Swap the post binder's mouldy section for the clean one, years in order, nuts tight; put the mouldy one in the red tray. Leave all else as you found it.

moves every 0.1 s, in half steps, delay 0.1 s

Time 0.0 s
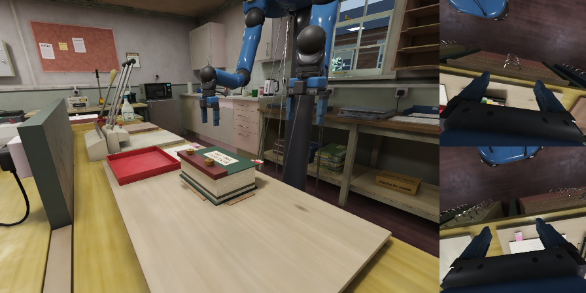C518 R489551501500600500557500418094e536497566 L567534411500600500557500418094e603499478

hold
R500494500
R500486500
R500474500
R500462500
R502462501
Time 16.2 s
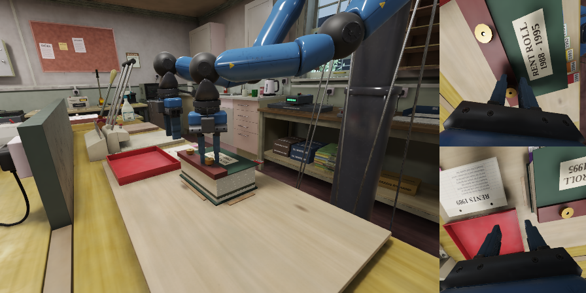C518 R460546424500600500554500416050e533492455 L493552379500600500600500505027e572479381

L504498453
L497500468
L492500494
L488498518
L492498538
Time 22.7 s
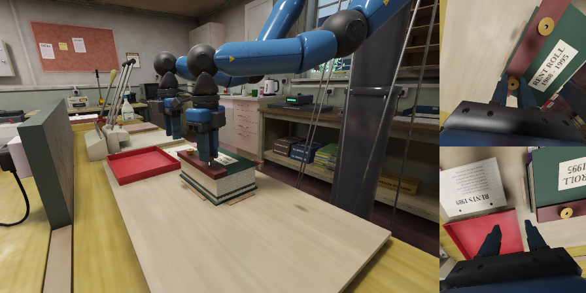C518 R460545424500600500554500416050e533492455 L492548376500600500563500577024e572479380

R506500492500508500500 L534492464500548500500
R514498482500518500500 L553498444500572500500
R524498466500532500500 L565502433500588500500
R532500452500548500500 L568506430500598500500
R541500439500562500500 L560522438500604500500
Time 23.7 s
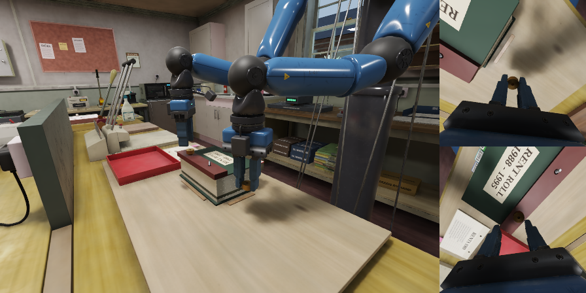C518 R476546401500600501478501402050e541493447 L514562354500600500577500436024e591493373

R508500490498512501500 L500548500499546502500
L500528500499522502500
L501518502500508500500
L500514500
L500508500
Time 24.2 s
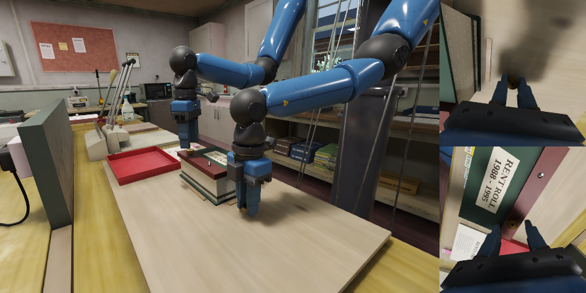C518 R477546399500600500470500405050e541493447 L514573354500600500555500416024e588491372

hold
hold
R500508500500500500487 L500500500500500500526
R500516500
R500520500
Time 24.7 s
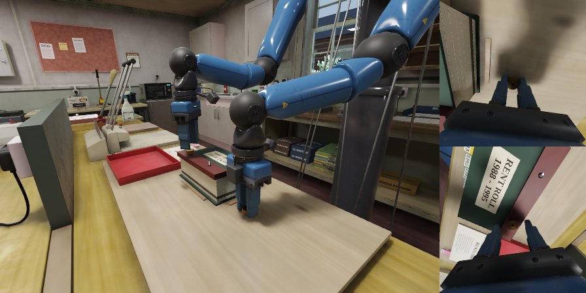C518 R477548399500600500470500405050e541493447 L514574353500600500555500416026e588491372

R500520500
R500518500 L500500500500498500500
R500514500500500500481
R500508500 L500492500
L500484500
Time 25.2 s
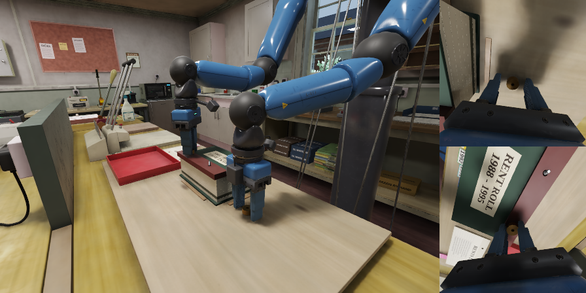C518 R477552400500600500470500405024e541493447 L514573354500600500555500417050e588491372

R500502500500498500500 L502476499
R500502500500498500494 L500470500500502500500
R500502500500498500500 L500474500
R500502500500490500500 L500480500
R500502500500454500500
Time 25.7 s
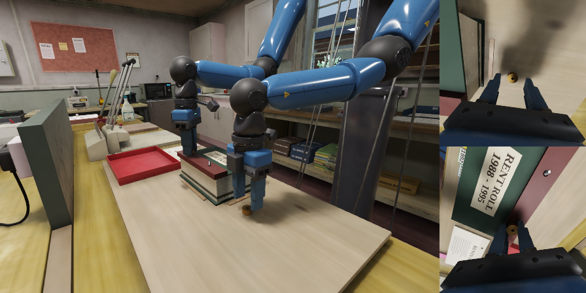C518 R477552400500600500474500404024e541493447 L515567354500600500555500416050e591493373

R499502498500422500500
R499502498500442500500
hold
hold
hold
